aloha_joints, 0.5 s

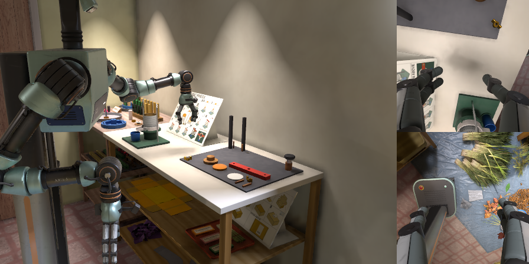R joints -45 6 140 1 -95 94, 185 -260 825, 0 -6 -100, 1 -100 6, 126, tips 0 -75 146, 12 74 147, -12 74 147. L joints 22 61 72 58 -101 21, 458 621 994, 3 -3 -100, -80 -60 -1, 74, tips 0 46 146, 12 -45 147, -12 -45 147. Torso joints 759. Base. Camera 353 -1167 1426, 9 96 -27, 100 -9 1
[0.388, 1.064, 1.259, 1.020, -1.771, 0.368, 0.59, 0.000, 0.046, 0.146, 0.012, -0.045, 0.147, -0.012, -0.045, 0.147, -0.779, 0.100, 2.442, 0.011, -1.661, 1.633, 1.00, 0.000, -0.075, 0.146, 0.012, 0.074, 0.147, -0.012, 0.074, 0.147, 0.759, 0.000, 0.000, 0.000]

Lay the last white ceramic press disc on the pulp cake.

[0.461, 0.768, 1.405, 0.734, -1.884, 0.359, 0.59, 0.000, 0.046, 0.146, 0.012, -0.045, 0.147, -0.012, -0.045, 0.147, -0.780, 0.099, 2.442, 0.009, -1.660, 1.631, 1.00, 0.000, -0.075, 0.146, 0.012, 0.074, 0.147, -0.012, 0.074, 0.147, 0.759, 0.000, 0.000, -0.001]
